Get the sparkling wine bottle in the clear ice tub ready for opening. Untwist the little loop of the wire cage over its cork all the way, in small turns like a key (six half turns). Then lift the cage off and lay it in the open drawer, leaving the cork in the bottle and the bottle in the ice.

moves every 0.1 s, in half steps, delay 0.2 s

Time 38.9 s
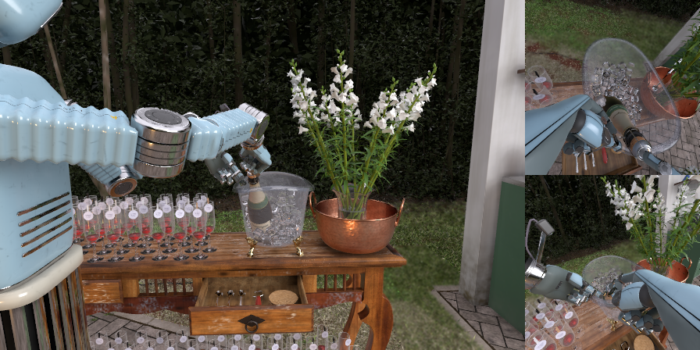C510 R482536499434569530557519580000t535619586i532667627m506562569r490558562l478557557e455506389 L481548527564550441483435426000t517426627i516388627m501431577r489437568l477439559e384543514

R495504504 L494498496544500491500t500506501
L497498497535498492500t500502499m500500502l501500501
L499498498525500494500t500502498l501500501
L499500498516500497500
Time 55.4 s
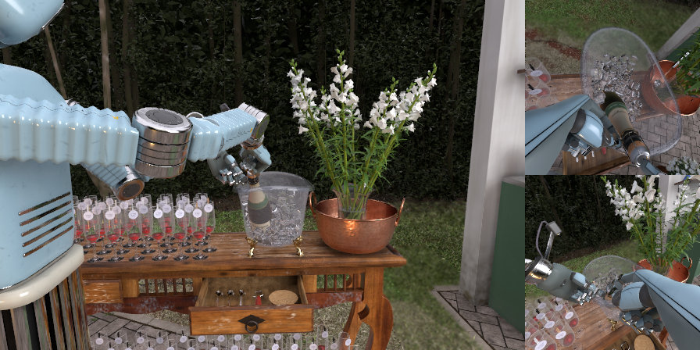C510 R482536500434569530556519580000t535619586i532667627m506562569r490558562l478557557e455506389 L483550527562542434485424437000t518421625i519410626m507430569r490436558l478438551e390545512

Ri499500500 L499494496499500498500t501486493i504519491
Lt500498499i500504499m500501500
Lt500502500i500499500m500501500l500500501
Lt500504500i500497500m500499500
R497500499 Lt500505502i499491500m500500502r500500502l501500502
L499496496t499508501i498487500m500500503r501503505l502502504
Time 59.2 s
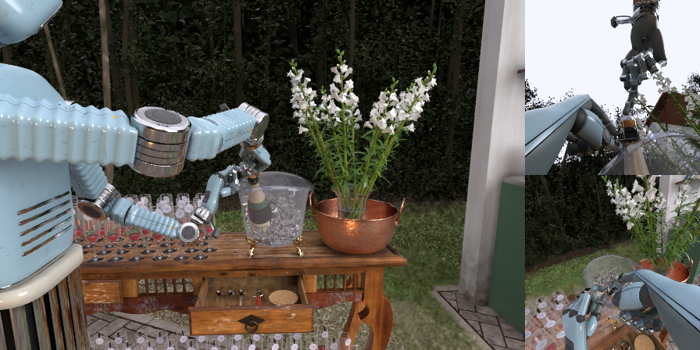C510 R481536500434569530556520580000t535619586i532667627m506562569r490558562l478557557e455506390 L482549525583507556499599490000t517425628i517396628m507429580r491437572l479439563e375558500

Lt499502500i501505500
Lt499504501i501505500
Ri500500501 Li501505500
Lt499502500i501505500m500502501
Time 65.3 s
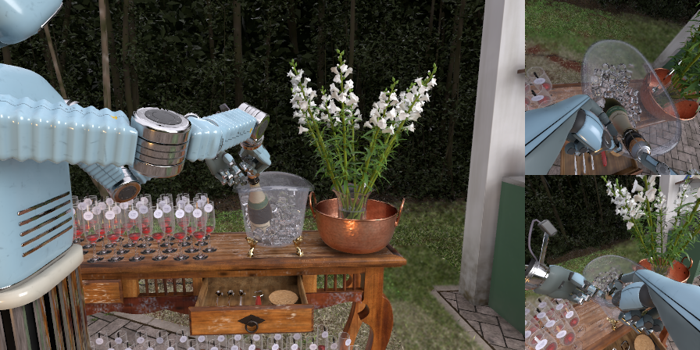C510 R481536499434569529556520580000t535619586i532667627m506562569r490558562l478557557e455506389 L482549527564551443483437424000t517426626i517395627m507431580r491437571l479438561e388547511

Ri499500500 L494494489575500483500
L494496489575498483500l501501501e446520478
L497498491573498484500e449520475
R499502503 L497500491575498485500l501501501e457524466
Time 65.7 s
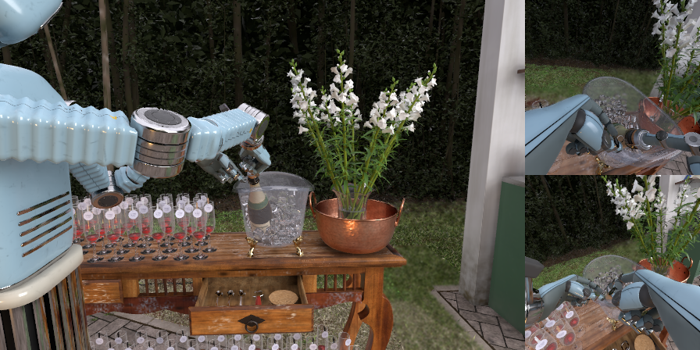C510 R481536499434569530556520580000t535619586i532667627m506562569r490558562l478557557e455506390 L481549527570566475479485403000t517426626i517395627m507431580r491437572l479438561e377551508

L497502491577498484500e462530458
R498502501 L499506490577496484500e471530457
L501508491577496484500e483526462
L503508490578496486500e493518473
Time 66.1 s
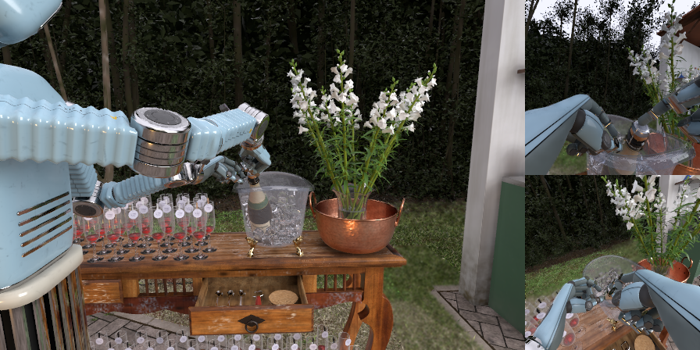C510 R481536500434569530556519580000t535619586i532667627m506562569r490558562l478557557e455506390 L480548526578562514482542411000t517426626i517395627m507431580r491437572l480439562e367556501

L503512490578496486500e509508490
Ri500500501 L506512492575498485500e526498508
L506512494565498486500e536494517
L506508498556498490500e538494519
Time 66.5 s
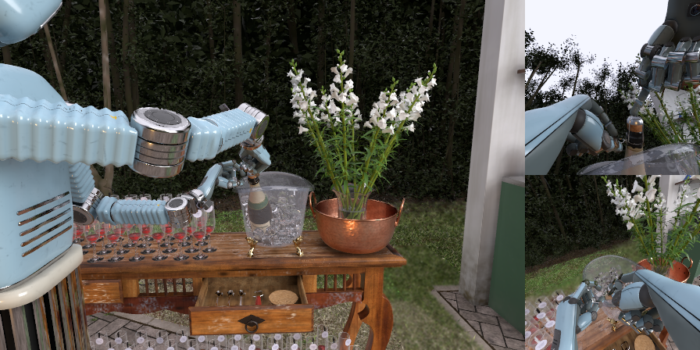C510 R481536500434569530556519580000t535619586i532667627m506562569r490558562l478557557e455506390 L481548525582535546491586450000t517426626i517395627m507431580r491437572l480439562e365560496

Ri500501499 L504506501544498491500
R498500501i499500499 L504504501530500494500
Ri499502498 L503502501514500497500
Ri499501499
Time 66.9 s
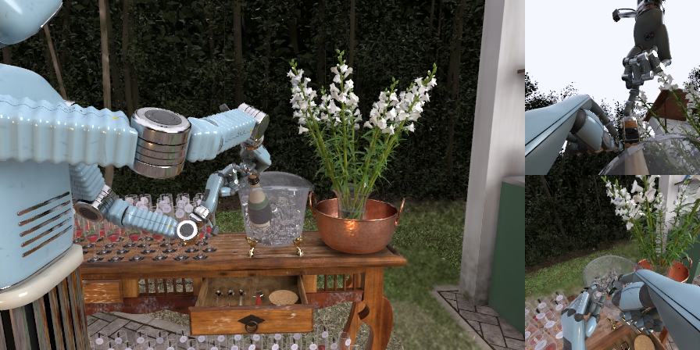C510 R481536500434569530556519580000t535619586i532666628m506562569r490558562l478557557e455506389 L482549525583509555498599486000t517426626i517395627m507431580r491437572l480439562e373559499

hold
hold
Lt499496501i500505500
Lt499495500
Lt499494500
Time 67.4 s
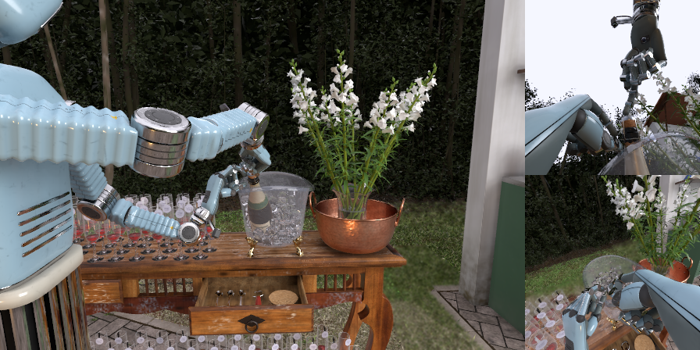C510 R481536500434569529556520580000t535619586i532667627m506562569r490558562l478557557e455506390 L482549525583507556499599490000t517427626i517395627m507431580r491437572l480439562e375558500

Lt500499499i501505500
Li501505500
Lt499495499
Lt499499499i500505500
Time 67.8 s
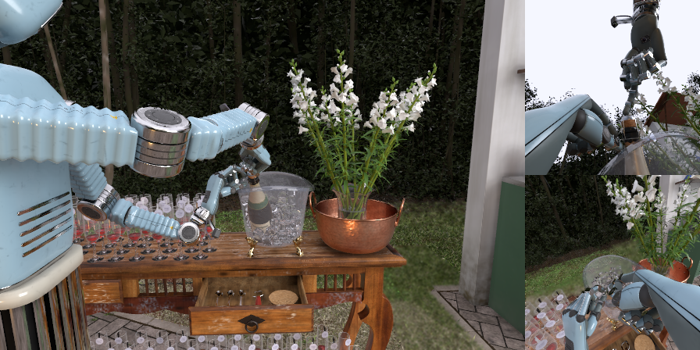C510 R481536500434569529556520580000t535619586i532667627m506562569r490558562l478557557e455506390 L482549525583507556499599489000t517426627i517399628m507429581r491437572l480439562e375558500

Ri500500501 Li500505500
R498502501 Lt499504501i500501500
Lt499492497i502513495m500501498r500500497l500500498
Ri500501499 Lt501482493i505524490m500501496r500501496l500500497
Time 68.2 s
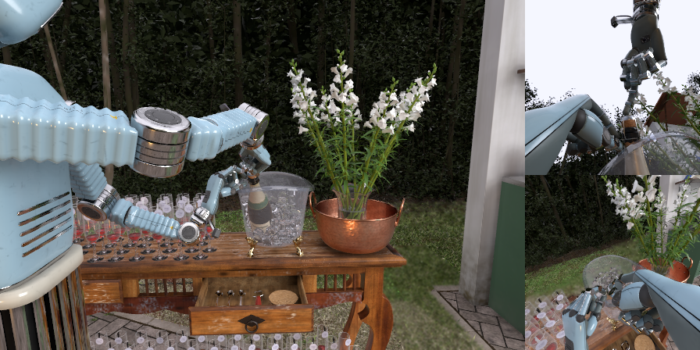C510 R481536500434569529556520580000t535619586i532667627m506562569r490558562l478557557e455506390 L482549525583507556499599489000t517426627i518403628m507430581r491437572l480439562e375558500

Ri500500499 Lt500483494i503519493l501500496
Ri500502499 Lt500485493i504520493m500501496r500500496l501500497
Ri500501499 Lt500486494i503519493m500501496r500500496l501500497
R498500501 Lt500485493i499519492l500500497
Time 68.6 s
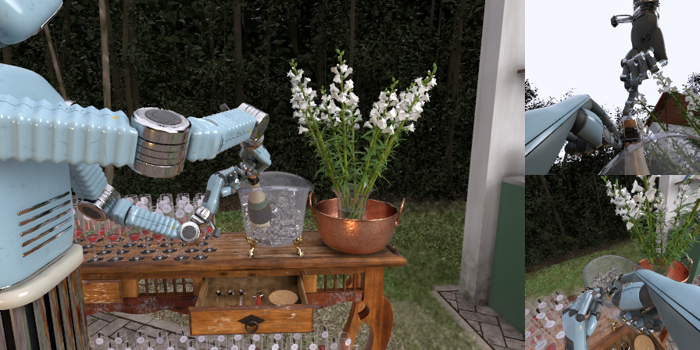C510 R481536500434569530556520580000t535619586i532667627m506562569r490558562l478557557e455506389 L482549525583507556499599490000t518421626i522409626m507429579r491438568l480439559e375558500

Li503520492m501501496r499500497l500500497
Lt501484493m500501496r499499497l500499497
R498502501
Li504522491m500501496r500499498
Lt502483492m500501496r500499498
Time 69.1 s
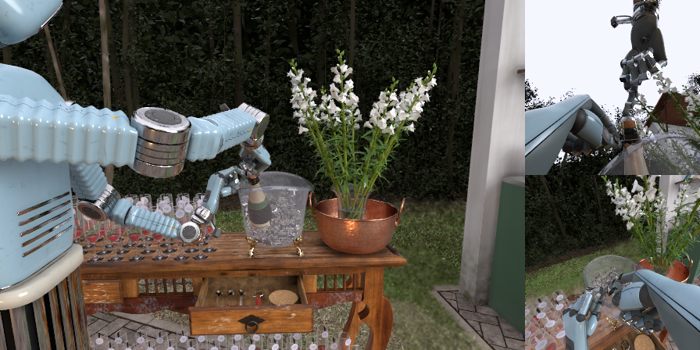C510 R481536500434569529556520580000t535619586i532667627m506562569r490558562l478557557e455506390 L482548525583506556499599490000t517421626i519409626m507429577r491438564l479439555e375558500

Ri499500500 Li505523490
R499502503 Lt502482491i504523489m500501496r499499498
hold
Ri499500500
L498502501496500501500t502481490i505525488m500502497r500499499l501500499
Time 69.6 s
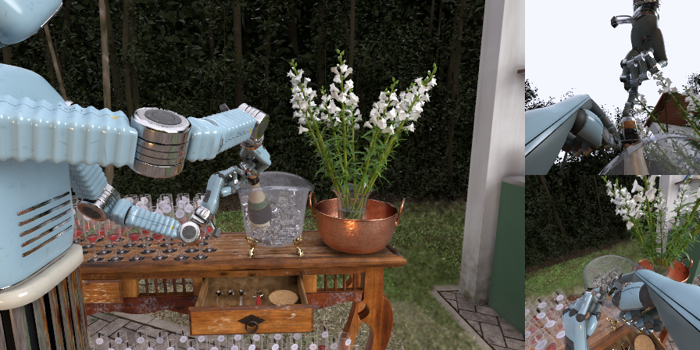C510 R481536500434569530556519580000t535619586i532667627m506562569r490558562l478557557e454506390 L482548525583506556499599490000t517421626i519410626m507428573r491437561l479438554e375558500

L499498503486500503500
R498504501 L499496504472500505500t502480490i505526487r500499498
L498494507455502509500
R498502501 L499494509443502513500t503478489m500501497l500500499
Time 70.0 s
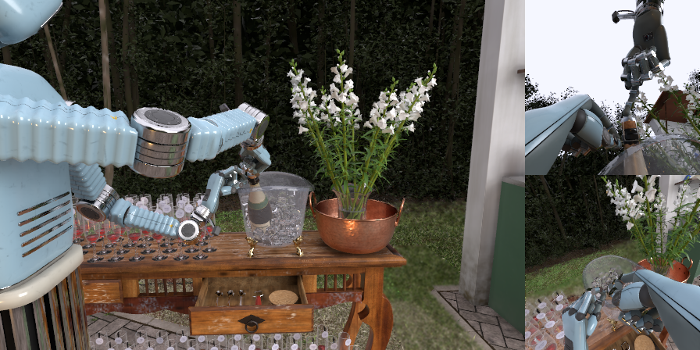C510 R481536500434569530556519580000t535619586i532666627m506562569r490558562l478557557e454506390 L483548525583511555498598482000t517421625i519410626m507429572r491436560l479438553e374558499

L499494509439502512500
L499496511438502511500t503477489i506527487r499499499e479508482
R499504503i500500501 L498496511440504510500e490500495
L498498511441504512500t503476488i506528486m500501497l501500499e498496507
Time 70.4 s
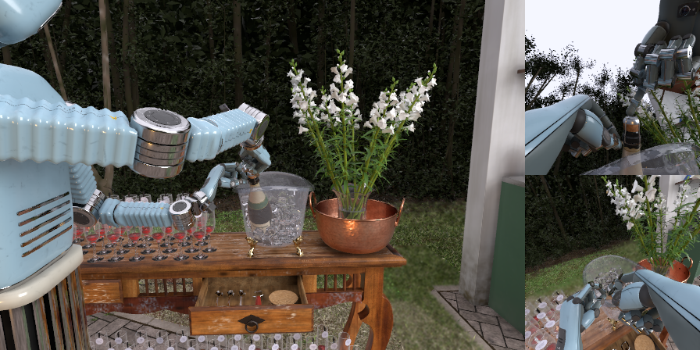C510 R481536500434569530556519580000t535619586i532667627m506562569r490558562l478557557e454506390 L483548526582539543490582443000t517422625i519410626m507429570r491436559l478438552e368561495

L499500511439502512500e510490518
L499500511439502512500t503475487i506529484e517484526
R499502503i499502499 L499502511439504512500e523482530
L501504510439504512500e527480531
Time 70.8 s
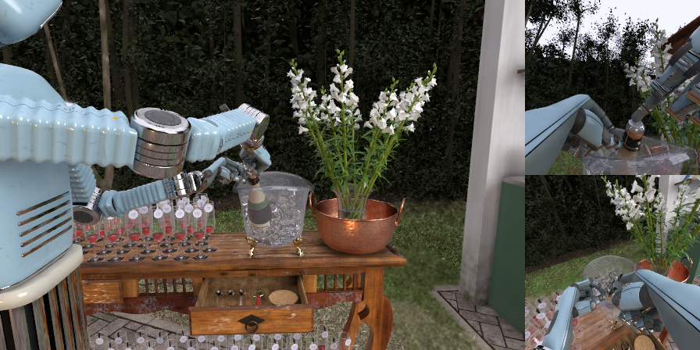C510 R481536500434569530556519580000t535619586i532666628m506562569r490558562l478557557e454506390 L483548527578560517483547413000t517421626i519410626m507429569r490436558l479438552e368560496

R496502501i499503498 L501504508441502512500e531480530
L501506508441500512500e534480526
R498502501 L501506508441500512500
Ri499503498 L500508506441502512500
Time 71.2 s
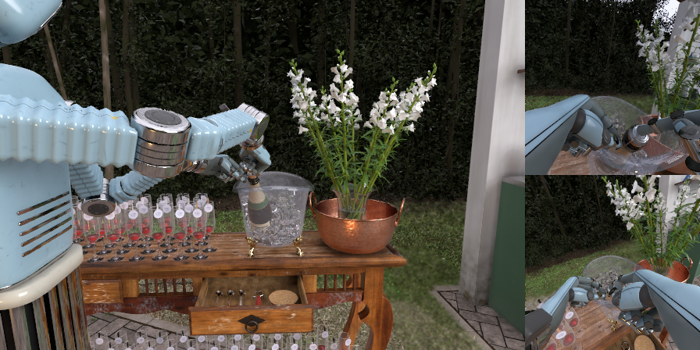C510 R481536500434569530556519580000t535619586i532667628m506562569r490558562l478557557e455506390 L483549527573567486479502402000t518421626i519410626m507429569r490436558l479438552e374556502

R498500501 L500508506441502512500
L499508504439502514500
L499510504439502514500
Ri500502498 L499508503443500513500
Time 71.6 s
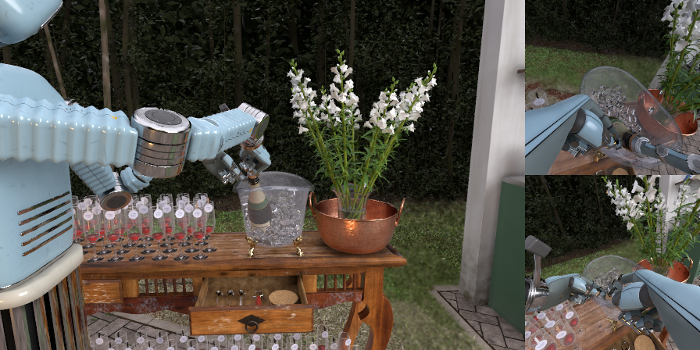C510 R481536500434569530556519580000t535619586i531667627m506562569r490558562l478557557e455506389 L483549528568559456480458412000t518421626i519410626m507429569r490436558l479438552e382552506

R497500499 L498508501455500511500e529482511
L497504499468502507500e511482515
L497502497484500503500
R497498499
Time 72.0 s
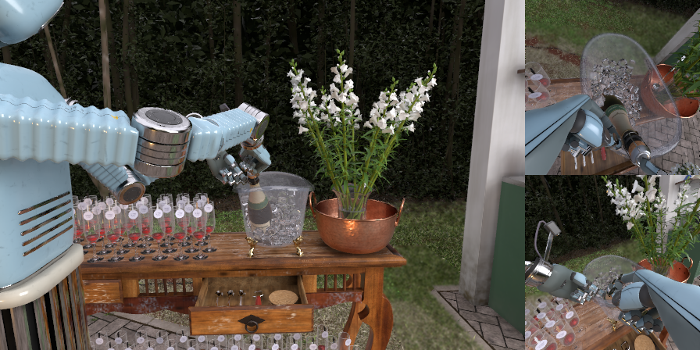C510 R481536500434569529556520580000t535619586i532667627m506562569r490558562l478557557e455506389 L483550528563544436484427434000t518421626i519410626m507429569r490436558l479438552e391548509

hold
hold
Lt502483492i504522490r500500499l500500499
Lt500495498i501507498m500500499r500500499l500500499
Lt500501500i500499500m500500499r500500501l500500501
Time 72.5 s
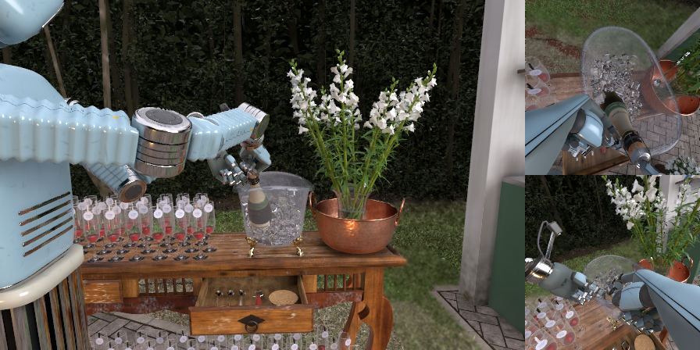C510 R481536500433569529556520580000t535619586i532667627m506562569r490558562l478557557e455506389 L483550528562542434484424437000t518421626i519410626m507429569r490436558l479438552e392547510

Lt500503500i500497500m500501500r500500501l501500501
Lt499504502i499494500m500500501
L499500498500500500500t499509499i498487500m500500503r500500502l500500503
Ri501501500 Lt499506500i497486500m500502506r500501508l501501507
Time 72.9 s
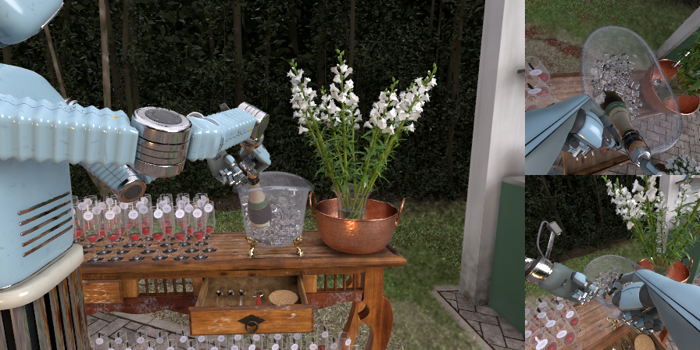C510 R481536500433569529556520580000t535619586i531668626m506562569r490558562l478557557e455506389 L482550527562542434484424437000t518423626i519407627m507430569r490436559l478438552e392547510

Ri501500500 Lt499502500i498492500m500501506r500501508l501501504
R500502500 Lt499498500i499499500m500500506r500500504l502502505
Ri500499501 L497496499508500499500m500500507r500500503l502501504
R499500498 L496492495520498495500r500500503
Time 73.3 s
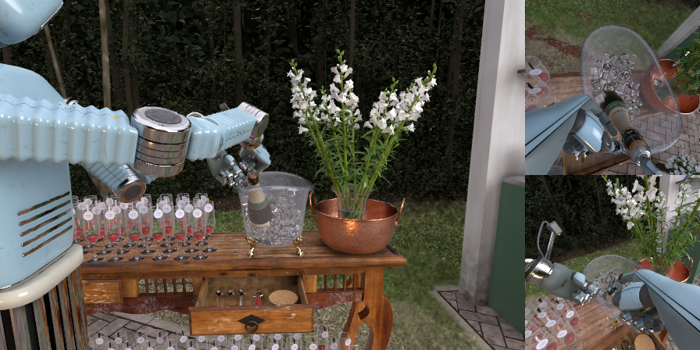C510 R481536500433569529556520580000t535619586i532668626m506562569r490558562l478557557e455506390 L483550527562542434484424437001t517430627i516394627m507431575r491437566l479439558e392547510

Ri499499501 L496492495532498493500
R498502501 L494494496544498491500r500500503l501499502
L494494494557498489500r500500503
Ri499499500 L493496492569500485500
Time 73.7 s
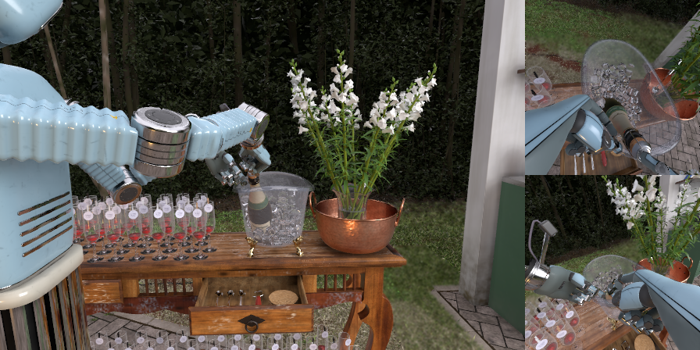C510 R481536500433569529556520580000t535619586i532668627m506562569r490558562l478557557e455506390 L482549527564551443483437424000t516427626i516394627m507431580r491437569l480440561e389548510

L494496489573500484500e437518483
L494496489575498483500e442518479
R500502500 L496498489575498485500e448522471
Ri499498501 L496500489575498485500e454526463
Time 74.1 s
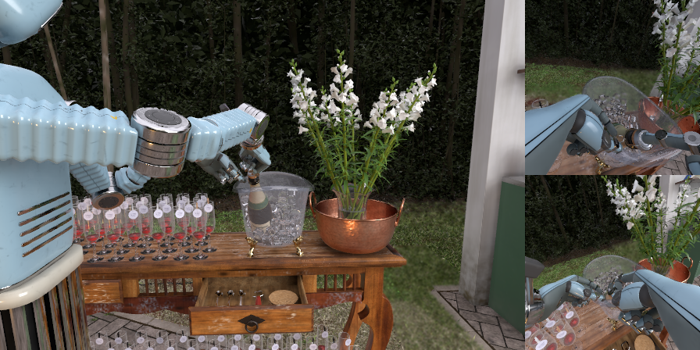C510 R481536500434569530556520580000t535619586i532667626m506562569r490558562l478557557e455506390 L481549527570566474479485403000t516427626i516394627m507431580r491437572l480439563e377552507

L497502491575498485500e460530457
L499506490577496484500e468530456
R498504501i499499501 L501508489577496484500e478526461
Ri499499502 L502510489577496484500e493518473
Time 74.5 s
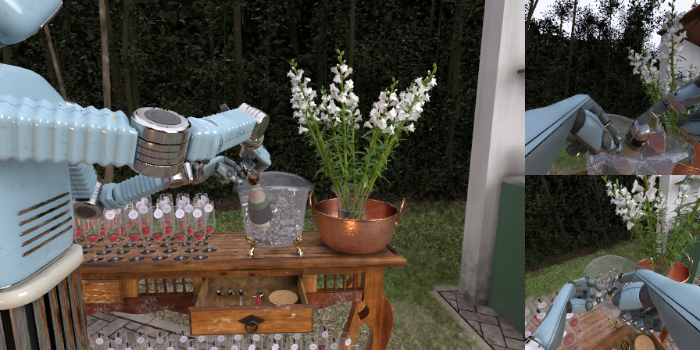C510 R481536500434569530556519581000t535619586i532667627m506562569r490558562l478557557e454506390 L480548527577562514482542411000t516427626i516394627m507431580r491437572l480439563e367557500

R498502501 L503512490578496486500e508506491
L504512494576496487500e524498509
Ri499500500 L505512496568498488500
L507510496556500490500
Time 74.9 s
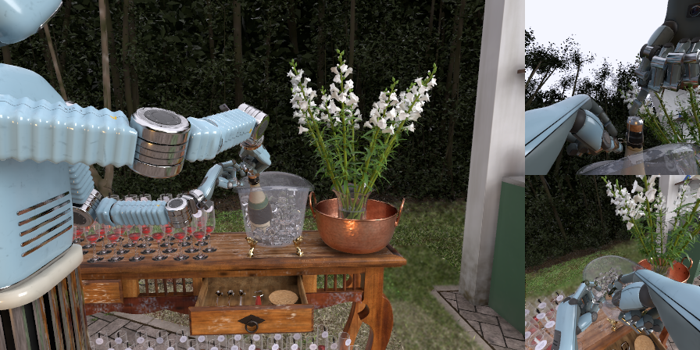C510 R481536500434569530556519580000t535619586i532666628m506562569r490558562l478557557e454506390 L481549525581536546491586449000t516427626i516394627m507431580r491437572l480439563e365561494

L506506498541500490500
R497502499i499501499 L504504501530498494500
L503500501516498497500
hold
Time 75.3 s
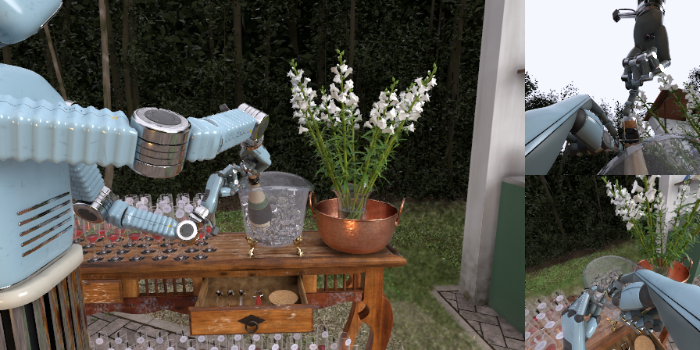C510 R481536500434569530556519580000t535619586i532666628m506562569r490558562l478557557e454506390 L482549525583509555498599485000t516427626i516394627m507431580r491437572l480439563e373559498

Ri498500499
hold
Lt500495500i501505500
Ri499499501 L501500502t500494500
Ri499498501 L503500501t500494500
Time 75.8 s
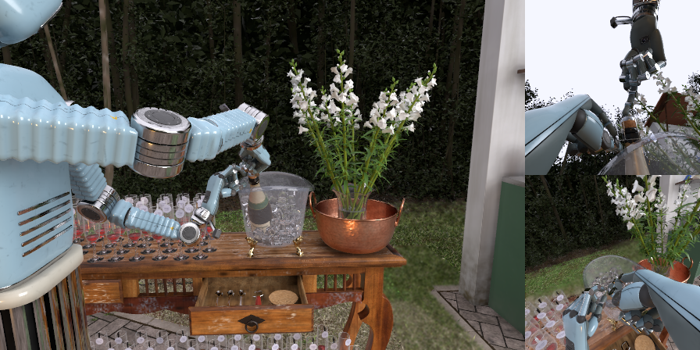C510 R481536500434569530556519581000t535619586i532667626m506562569r490558562l478557557e454506390 L482549525583506556499599490000t516427626i516394627m507431580r491437572l480439563e375559499

R500502500 Lt499497499i500504500
Lt499500499i500504501
Ri499498502 Lt499492498i500504501
Ri499498502 Lt499503500i501505500
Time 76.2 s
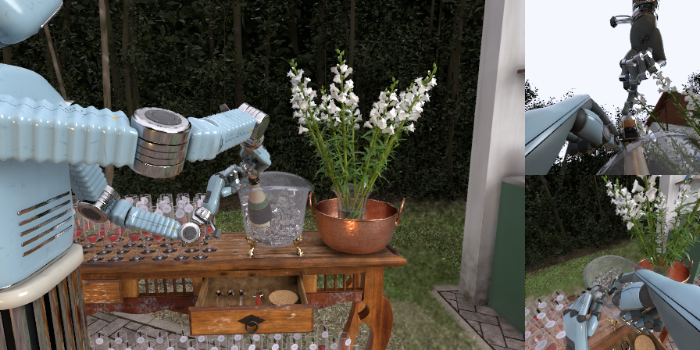C510 R481536500434569530556519581000t535619586i532666627m506562569r490558562l478557557e454506390 L483549525582506556499599490000t517425627i517398627m507429581r491437572l480439563e375559499

Lt499505501i501506500
Ri499499501 Li501506500
Ri499500501 Lt499496499i501507498m500501500r500500499l500500499
Lt500493498i501508497m500501497r499500497l500500497
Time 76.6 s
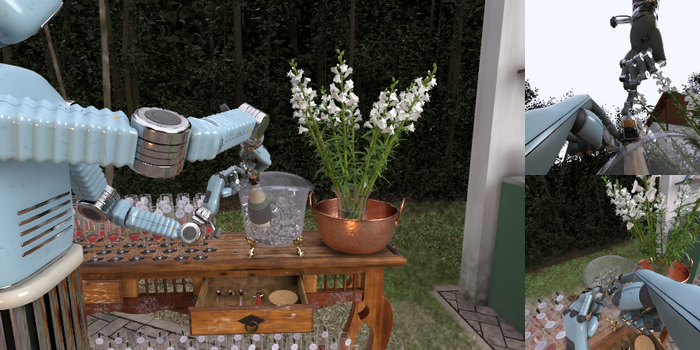C510 R481536500434569530556519580000t535619586i532666628m506562569r490558562l478557557e454506390 L483549525583506556499599490000t517428628i518403628m507431581r491437572l480439563e375559499

Ri499500500 L500502500i501508498m500501496r500500496
Ri499501499 Lt499495498i500504500l501500497
Lt499496498i500504499r500500498
Lt499496498i501506498
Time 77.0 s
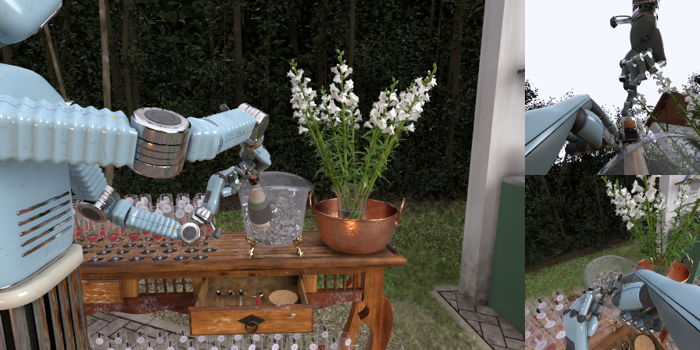C510 R481536500434569530556519580000t535619586i532666628m506562569r490558562l478557557e454506390 L483549525583506556499599490000t518425627i519407627m507430579r491437569l479439560e375559499

Ri499500500 Lt499496498
Lt499496499i501507498m500501497r499499499
Lt499496499i501508498
Lt499495499l501500499
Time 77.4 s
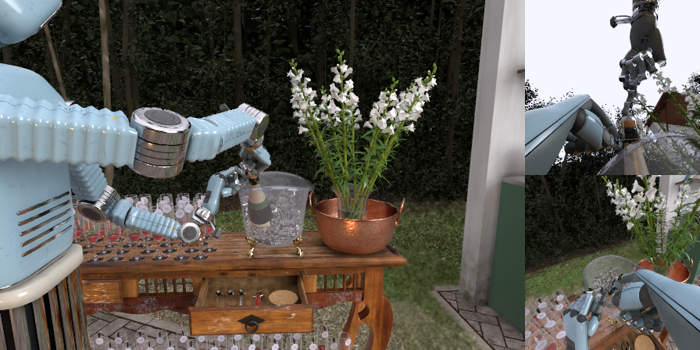C510 R481536500434569530556519581000t535619586i532666627m506562569r490558562l478557557e454506390 L483549525582506556499599490000t518423626i519407627m507431579r491438568l479439559e375559499

Ri499501499 Lt499495498i501509497r500500499
Lt499494498m501502497
Ri500501499 Li501510497r500500499
Lt499494498r500499499l500500499
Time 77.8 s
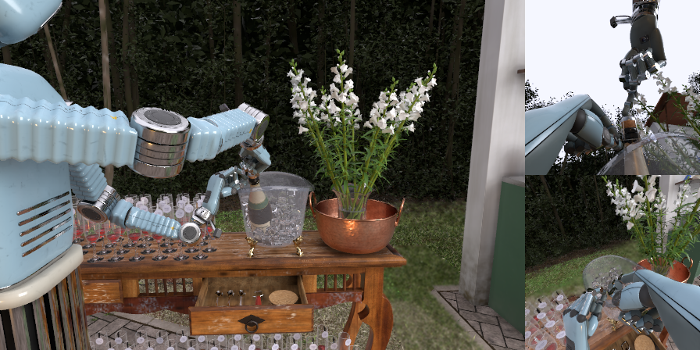C510 R481536500434569530556519580000t535619586i532666627m506562569r490558562l478557557e454506390 L483549525582506556500599490000t518422626i518408627m507430578r491437567l479439558e375559499

Lt499493497i502511496m500502497
Lr499499499
Lt499492497i502512496r499500499l501500499
Li502513495m500502497
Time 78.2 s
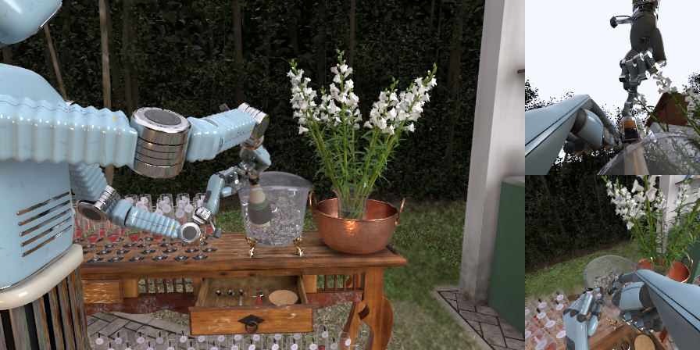C510 R481536500434569530556520580000t535619586i532667627m506562569r490558562l478557557e454506390 L483549525582506556500599490000t518422626i518408627m507430577r491437566l479439558e375559499

Lt499492497r500500499
Lt499491496i503514495l501500499
Ri499501500 Li503514494m500502497r500499499
Lt500490496i503515494
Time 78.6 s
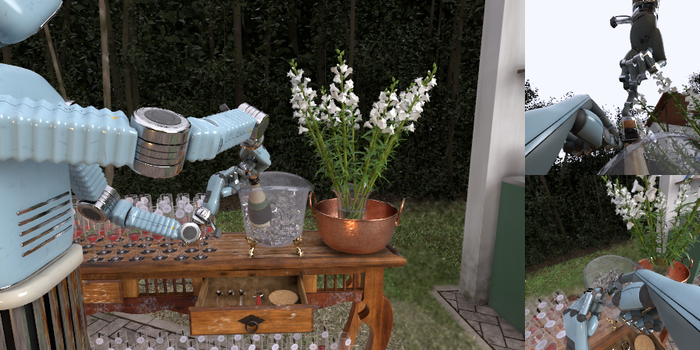C510 R481536500434569530556520580000t535619586i532667627m506562569r490558562l478557557e454506390 L483549525582506556500599490000t518422626i518409627m507430577r490437565l479439557e375559499

L500502500496500501500m501501496r500499499l501500499
L499498503487500505500t500489496i498515494
L498496507473502507500t501489495i503516494r499500499
L499494509456502509500
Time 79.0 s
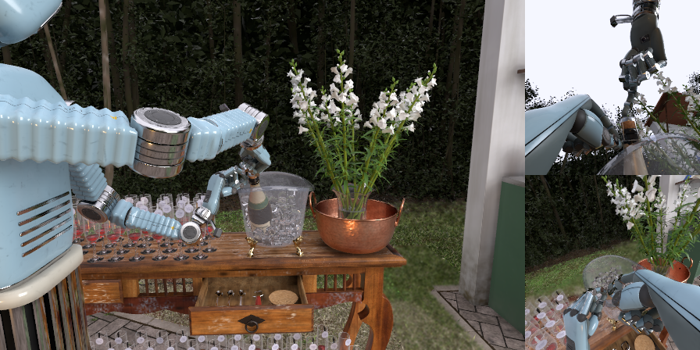C510 R481536500434569530556520581000t535619586i532667627m506562569r490558562l478557557e454506390 L483548525583508556499599488000t517422626i519409626m507430576r491437564l479438556e375559498

L499494509444502510500t501487494i503517493r499500499
R500502500 L499494511441502512500
L498496511439502512500
Ri499500500 L498496511438502511500t501486494i504518492m500501497r500499498l501500499e490506489
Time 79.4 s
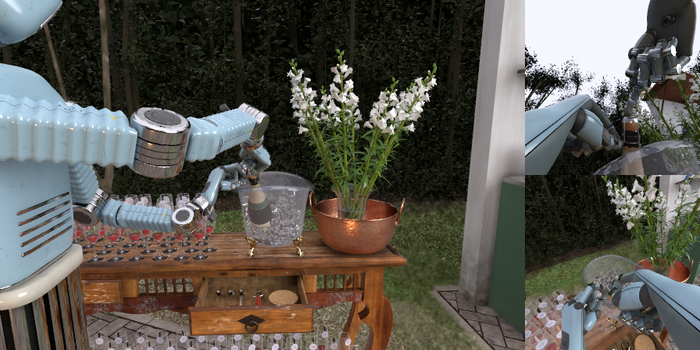C510 R481536500433569529556520581000t535619586i532667627m506562569r490558562l478557557e454506390 L483548526582531548492589455000t517422626i519410626m507430575r490437564l479438556e369561495

R501502502 L498498511438502511500e500496506
L499498511439504512500t501485493i504519491e508490518
L499500511439504512500e517484526
L499502511439504512500t501484493i504520491m500501497l501500499e524482532
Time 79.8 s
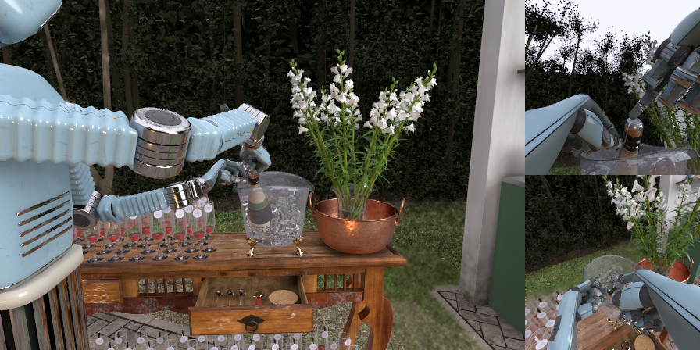C510 R481536499433569529556519581000t535619586i532667627m506562569r490558562l478557557e454506390 L483548526580555525485558420000t517422626i519410626m507430574r491437562l479438555e367562493

L499502511439502512500e531480534
L499504509439502514500t501483492i504521490r499500499e534480531
R499502503i499500499 L499506509439502514500e537480528
L498506507439502514500t501482492i504523489m500502497l500500499e540482524
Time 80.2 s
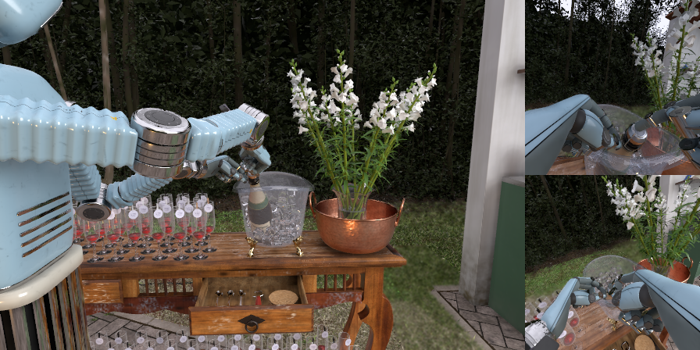C510 R481536500434569530556519581000t535619586i532667627m506562569r490558562l478557557e454506390 L483548527575566495480515403000t517422626i519410626m507430572r491436562l479438554e372558499

L498506507441502512500
L498508507441502512500t501481491i504524488r500499499
L499508504441502514500
L499508503439502514500t502480490i505525487m500501497r500499499l501500499
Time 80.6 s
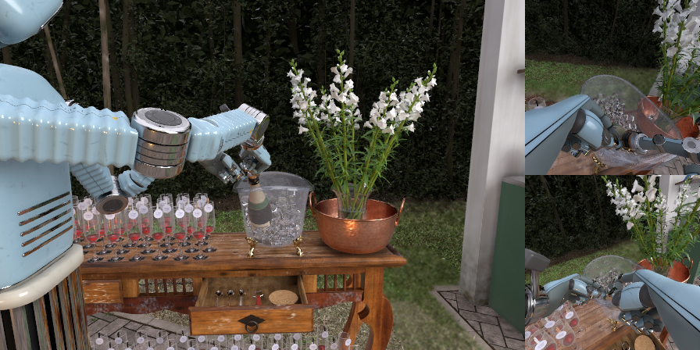C510 R481537500434569530556519581000t535619586i532666627m506562569r490558562l478557557e454506390 L483549528569563464479470407000t517422626i519410626m507430571r490437561l478438553e381554504

Ri498501500 L499508503441502514500e541476516
L498506501453502512500e522472522
L497504497467502507500t502479489i506526486r500499499l501500499e506474523
L497502497482502504500
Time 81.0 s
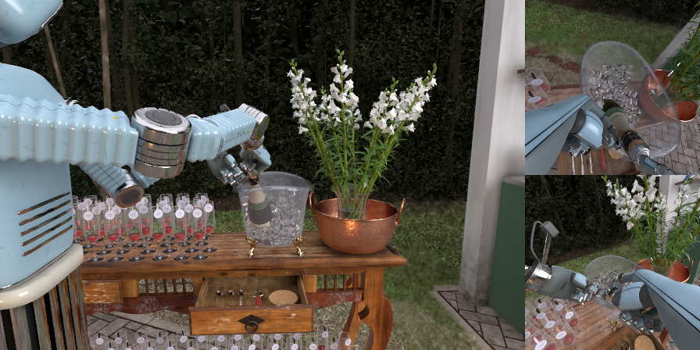C510 R481536500434569530556519581000t535619586i532665627m506562569r490558562l478557557e454506390 L483550528564547439483432429000t518421626i519410626m507430571r490436560l479438553e391550508

Lt502478489i506528485m500501497
R497500497
Ri499502499 L496500495500500500500
R497502499i499502499 Lt502477488i506529484r499500499l500499499
L499498498
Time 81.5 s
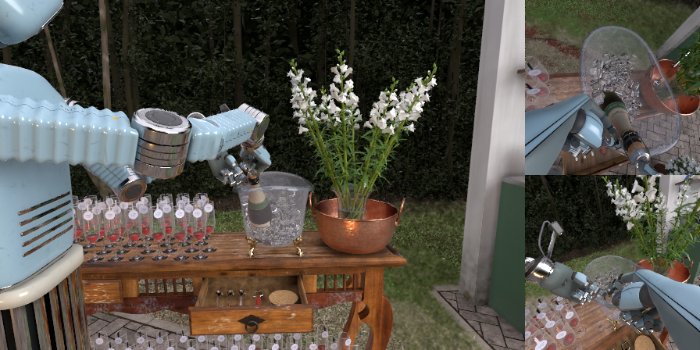C510 R481536500434569530556519581000t535619586i531666627m506562569r490558562l478557557e455506390 L483550528562542434484424437000t518421625i519410626m507430570r491435559l479438552e392547511

Ri499502499
hold
Ri499502500
L500500500500500500500
hold
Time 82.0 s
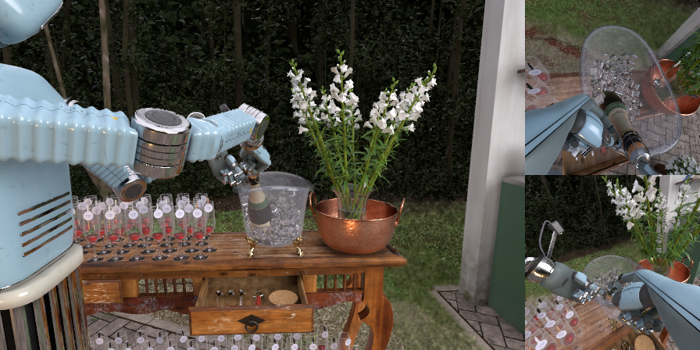C510 R481536500434569530556519581000t535619586i532667627m506562569r490558562l478557557e455506390 L483550528562542434485423437000t518421625i519410626m507430570r490436558l478437551e392547511

hold
Ri499501499 Lt502478488i506528484
Lt502479488i506527484m500500498r501499499l500500499
Lt501491495i503513494m500500499r501500500
Ri499504497 Lt500502500i500498501m499500500l499500500
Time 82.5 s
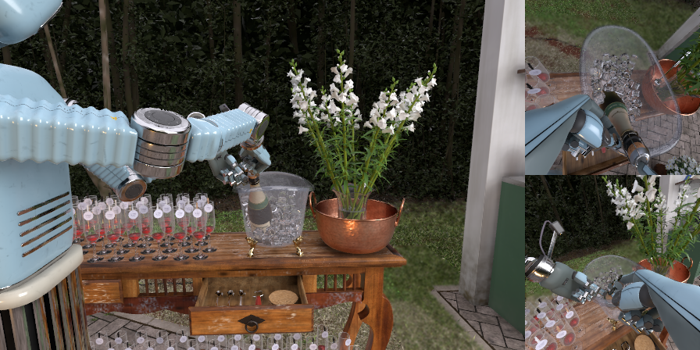C510 R481536500434569530556519581000t535619586i532667628m506562569r490558562l478557557e455506390 L483550528562542434485423437000t518421625i519410626m507430569r490436558l478437551e392546511

Ri499503498 Lt500505500i500495501m500500501
Lt500506502i500493501
Lt500508500i499485501m500501504r500500502l500500502
Lt499505501i498487501m500501505r500500505l501502506
